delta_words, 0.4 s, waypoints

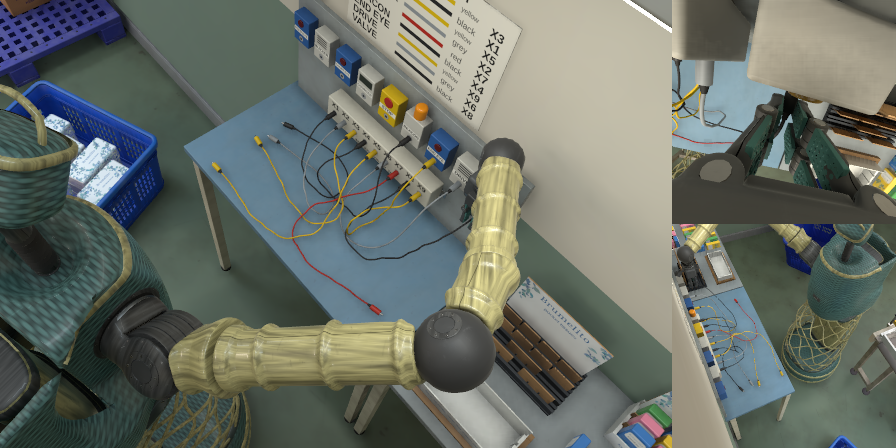R 393 1149 680, 3 100 2, 64 -1 -77, 13. Base. Camera 2272, 5 87 49, 100 -6 0

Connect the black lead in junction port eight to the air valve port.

R right 7 away 5 tipright 1 close 13 B500500500
